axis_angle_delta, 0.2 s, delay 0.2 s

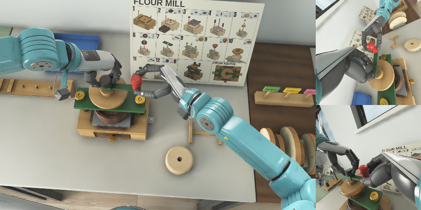R 474 -64 254, 0 91 -42, 97 11 24, 23, tips 15 27 125, 23 65 126, 6 65 126. L 473 26 261, 0 1 -100, -56 83 0, 24, tips 15 -28 124, 24 -67 125, 6 -67 125. Base. Camera 111 -128 918, 42 1 -91, 6 -100 2

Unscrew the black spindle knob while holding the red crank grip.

right position: 0.0 0.0 0.0; rotation: -0.16 -0.94 -0.30 0.1; gripper: 2.1; thumb: 0.0 0.2 -0.1; index: 0.0 -0.2 -0.1; middle: 0.0 0.0 0.0
left position: 0.1 -0.1 0.0; rotation: -0.01 0.00 1.00 46.8; gripper: 0.9; thumb: 0.3 -2.1 -0.7; index: -0.1 1.1 -0.3; middle: 0.0 0.9 -0.3
base: 0.0 0.0 0.0
